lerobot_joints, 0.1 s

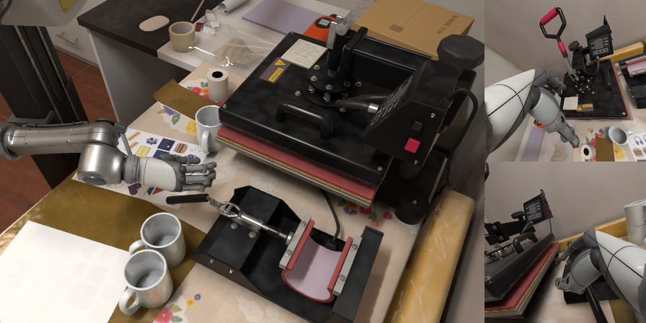R joints -28 15 3 126 35 -22 43, 459 -352 184, 67 59 -45, 73 -64 25, 40, tips 14 23 134, 25 79 135, 6 79 135, -11 79 131. L joints 127 42 -85 128 89 -81 114, 484 -65 583, 0 0 -100, -100 0 0, 104, tips 9 10 133, 25 -112 135, 6 -113 135, -11 -113 131. Torso joints 932. Camera 583 -931 886, -4 65 -76, 100 6 0
{"right_j1.pos": -28.1, "right_j2.pos": 15.0, "right_j3.pos": 3.4, "right_j4.pos": 126.0, "right_j5.pos": 34.9, "right_j6.pos": -21.8, "right_j7.pos": 42.8, "right_grip.pos": 39, "right_thumb_x.pos": 14.0, "right_thumb_y.pos": 22.7, "right_thumb_z.pos": 134.1, "right_index_x.pos": 24.7, "right_index_y.pos": 78.8, "right_index_z.pos": 135.3, "right_middle_x.pos": 6.4, "right_middle_y.pos": 78.8, "right_middle_z.pos": 135.1, "right_ring_x.pos": -11.2, "right_ring_y.pos": 79.2, "right_ring_z.pos": 131.4, "left_j1.pos": 127.2, "left_j2.pos": 42.0, "left_j3.pos": -85.3, "left_j4.pos": 127.7, "left_j5.pos": 88.8, "left_j6.pos": -80.7, "left_j7.pos": 113.6, "left_grip.pos": 100, "left_thumb_x.pos": 8.8, "left_thumb_y.pos": 9.9, "left_thumb_z.pos": 133.1, "left_index_x.pos": 24.9, "left_index_y.pos": -112.5, "left_index_z.pos": 134.8, "left_middle_x.pos": 6.5, "left_middle_y.pos": -112.5, "left_middle_z.pos": 135.3, "left_ring_x.pos": -11.4, "left_ring_y.pos": -113.1, "left_ring_z.pos": 131.3, "t1.pos": 932.0}

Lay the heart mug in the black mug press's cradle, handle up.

{"right_j1.pos": -31.3, "right_j2.pos": 20.6, "right_j3.pos": -3.7, "right_j4.pos": 126.8, "right_j5.pos": 41.1, "right_j6.pos": -18.2, "right_j7.pos": 41.2, "right_grip.pos": 39, "right_thumb_x.pos": 13.7, "right_thumb_y.pos": 22.3, "right_thumb_z.pos": 134.1, "right_index_x.pos": 24.7, "right_index_y.pos": 78.6, "right_index_z.pos": 135.0, "right_middle_x.pos": 6.4, "right_middle_y.pos": 78.9, "right_middle_z.pos": 134.8, "right_ring_x.pos": -11.3, "right_ring_y.pos": 79.1, "right_ring_z.pos": 131.4, "left_j1.pos": 127.2, "left_j2.pos": 42.0, "left_j3.pos": -85.3, "left_j4.pos": 127.7, "left_j5.pos": 88.8, "left_j6.pos": -80.7, "left_j7.pos": 113.6, "left_grip.pos": 100, "left_thumb_x.pos": 8.8, "left_thumb_y.pos": 9.9, "left_thumb_z.pos": 133.1, "left_index_x.pos": 24.9, "left_index_y.pos": -112.5, "left_index_z.pos": 134.8, "left_middle_x.pos": 6.5, "left_middle_y.pos": -112.5, "left_middle_z.pos": 135.3, "left_ring_x.pos": -11.4, "left_ring_y.pos": -113.1, "left_ring_z.pos": 131.3, "t1.pos": 932.0}
